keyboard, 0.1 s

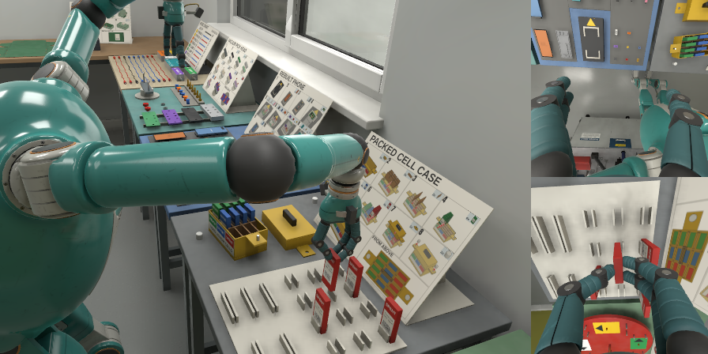R 173 570 756, 0 100 0, 92 -1 38, 6, tips 0 -13 145, 12 10 146, -12 10 146. L -239 291 1266, 0 100 0, 38 -1 -92, 126, tips 0 75 145, 12 -74 147, -12 -74 147. Base. Camera 696, 2 46 89, 100 -5 0

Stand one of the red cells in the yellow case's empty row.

R> a10 r18 w7 q1 x6
